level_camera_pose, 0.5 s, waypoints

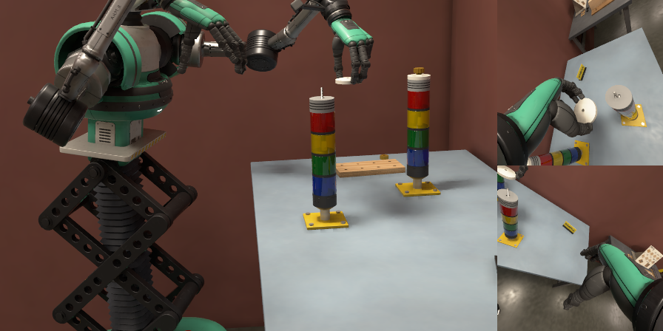R -80 154 1267, 0 100 0, 97 0 -22, 96, tips 15 -12 123, 21 106 124, 4 106 125, -13 107 122, -28 104 102. L 225 231 1564, 0 100 0, -46 0 89, 52, tips 15 -8 124, 24 -75 125, 6 -75 125, -10 -42 56, -22 -42 51. Base. Camera 580, -1 27 96, 100 6 0
R480539567500600500597500478096t500500500i500500500m500500500r500500500l500500500 L556558641500600500454500589052t500500500i500500500m500500500r500500500l500500500 B500500500

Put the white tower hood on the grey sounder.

L549555636500600500454500589037t500487500i499507499m500506499r499500501l501501501
